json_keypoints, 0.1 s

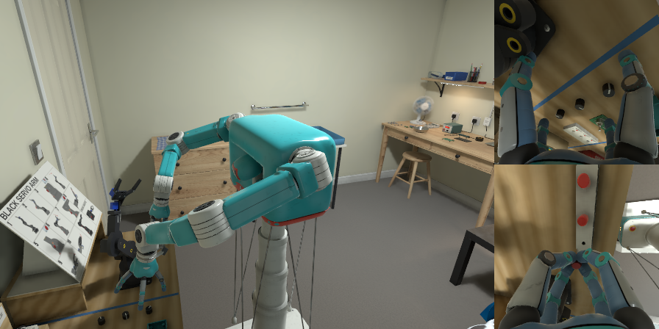R 442 -205 875, 21 -3 -98, -61 78 -15, 8, tips 0 -9 122, 9 0 123, 0 12 123, -13 0 123. L 535 86 855, 24 -3 -97, -97 10 -24, 126, tips 0 73 123, 72 0 124, 0 -73 123, -73 0 123. Base. Camera 504 897 1595, -37 -85 -38, -92 39 0
{"right": {"points": [417.0, -201.3, 992.3, 449.9, -216.0, 877.0, 433.2, -194.4, 872.8], "thumb": [0.0, -9.1, 121.9], "index": [8.7, 0.0, 122.9], "middle": [0.0, 11.9, 122.9], "ring": [-13.1, 0.0, 123.2]}, "left": {"points": [505.9, 89.6, 971.7, 464.1, 93.6, 837.6, 605.2, 79.3, 872.8], "thumb": [0.0, 72.6, 123.2], "index": [72.2, 0.0, 123.8], "middle": [0.0, -72.8, 123.1], "ring": [-72.8, 0.0, 123.1]}, "base": [0.0, 0.0, 0.000]}

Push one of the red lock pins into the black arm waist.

{"right": {"points": [414.4, -198.5, 995.8, 445.1, -210.2, 880.0, 432.9, -194.6, 876.9], "thumb": [0.0, -2.4, 118.3], "index": [-2.9, 0.0, 116.2], "middle": [-1.0, -2.1, 114.8], "ring": [3.0, 0.0, 114.1]}, "left": {"points": [504.4, 88.3, 972.1, 462.7, 92.2, 838.0, 603.7, 77.5, 873.3], "thumb": [0.0, 72.7, 123.1], "index": [77.0, 0.0, 120.7]}}
